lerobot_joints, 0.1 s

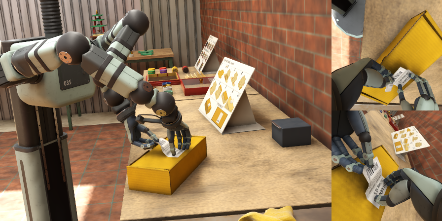R joints 108 2 29 71 -13 -38 -81, 527 26 89, 0 1 -100, -13 99 1, 40, tips 13 13 104, 17 66 105, 3 65 105, -11 66 102. L joints 117 -14 54 113 64 17 -136, 454 10 112, 93 15 -33, 32 8 94, 0, tips 13 -34 105, 18 -42 106, 3 -43 105, -11 -39 102. Torso joints 743. Base. Camera 1206 -1005 537, -55 80 -25, 83 55 -7
{"right_j1.pos": 108.1, "right_j2.pos": 1.7, "right_j3.pos": 28.6, "right_j4.pos": 71.1, "right_j5.pos": -12.7, "right_j6.pos": -38.2, "right_j7.pos": -81.4, "right_grip.pos": 50, "right_thumb_x.pos": 13.2, "right_thumb_y.pos": 12.7, "right_thumb_z.pos": 104.5, "right_index_x.pos": 17.3, "right_index_y.pos": 65.5, "right_index_z.pos": 105.0, "right_middle_x.pos": 2.9, "right_middle_y.pos": 65.3, "right_middle_z.pos": 105.1, "right_ring_x.pos": -10.5, "right_ring_y.pos": 66.1, "right_ring_z.pos": 102.2, "left_j1.pos": 116.8, "left_j2.pos": -14.0, "left_j3.pos": 54.1, "left_j4.pos": 112.9, "left_j5.pos": 63.7, "left_j6.pos": 17.1, "left_j7.pos": -136.1, "left_grip.pos": 0, "left_thumb_x.pos": 12.6, "left_thumb_y.pos": -34.3, "left_thumb_z.pos": 104.6, "left_index_x.pos": 17.9, "left_index_y.pos": -42.4, "left_index_z.pos": 105.6, "left_middle_x.pos": 2.7, "left_middle_y.pos": -43.2, "left_middle_z.pos": 104.9, "left_ring_x.pos": -10.5, "left_ring_y.pos": -38.5, "left_ring_z.pos": 102.2, "t1.pos": 742.8, "forward.pos": 0.0, "left.pos": 0.0, "turn_left.pos": 0.0}

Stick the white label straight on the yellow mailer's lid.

{"right_j1.pos": 107.6, "right_j2.pos": 1.7, "right_j3.pos": 28.6, "right_j4.pos": 70.8, "right_j5.pos": -12.7, "right_j6.pos": -38.2, "right_j7.pos": -81.5, "right_grip.pos": 48, "right_thumb_x.pos": 12.8, "right_thumb_y.pos": 13.8, "right_thumb_z.pos": 104.4, "right_index_x.pos": 17.3, "right_index_y.pos": 65.4, "right_index_z.pos": 105.0, "right_middle_x.pos": 2.7, "right_middle_y.pos": 64.8, "right_middle_z.pos": 105.2, "right_ring_x.pos": -10.5, "right_ring_y.pos": 65.9, "right_ring_z.pos": 102.1, "left_j1.pos": 116.8, "left_j2.pos": -13.4, "left_j3.pos": 54.4, "left_j4.pos": 112.8, "left_j5.pos": 63.3, "left_j6.pos": 16.4, "left_j7.pos": -136.8, "left_grip.pos": 0, "left_thumb_x.pos": 12.4, "left_thumb_y.pos": -44.4, "left_thumb_z.pos": 100.6, "left_index_x.pos": 16.8, "left_index_y.pos": -35.2, "left_index_z.pos": 102.7, "left_middle_x.pos": 3.5, "left_middle_y.pos": -39.2, "left_middle_z.pos": 102.8, "left_ring_x.pos": -10.5, "left_ring_y.pos": -38.4, "left_ring_z.pos": 102.2, "t1.pos": 742.6, "forward.pos": 0.0, "left.pos": -0.1, "turn_left.pos": 0.0}
